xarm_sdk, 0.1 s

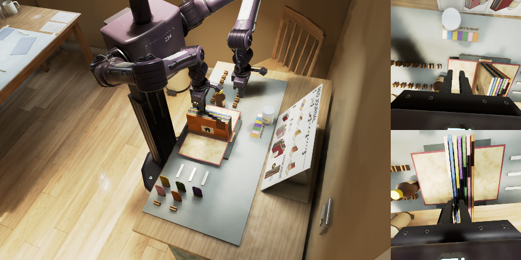R 285 40 186, 0 -1 -100, 38 -93 1, 14. L 379 201 198, 0 0 -100, 37 -93 0, 14. Base. Camera 961 -565 1185, -48 39 -79, 72 69 -10
right.set_servo_cartesian([284.6, 40.1, 185.6, 179.5, 0.1, 22.2])
right.set_gripper_position(108)
left.set_servo_cartesian([379.1, 200.6, 197.8, 179.8, -0.1, 22.0])
left.set_gripper_position(107)
base.move(0.0, 0.0, 0.0)

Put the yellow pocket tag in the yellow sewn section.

right.set_servo_cartesian([284.8, 36.3, 204.1, 179.9, -0.2, 22.2])
right.set_gripper_position(154)
left.set_servo_cartesian([378.8, 200.6, 197.9, 179.7, -0.1, 22.0])
base.move(0.1, -0.1, 0.0)
